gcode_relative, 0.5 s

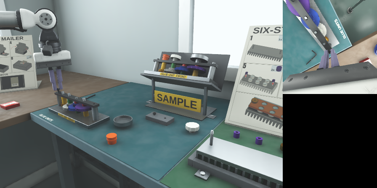R 618 172 87, 0 0 -100, -86 50 0, 8. Base. Camera 165 -443 269, 82 49 -30, 50 -87 -4

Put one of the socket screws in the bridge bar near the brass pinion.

G91 G1 X0.0 Y-0.1 Z-6.2 A0.0 B0.0 C0.0 S0.3
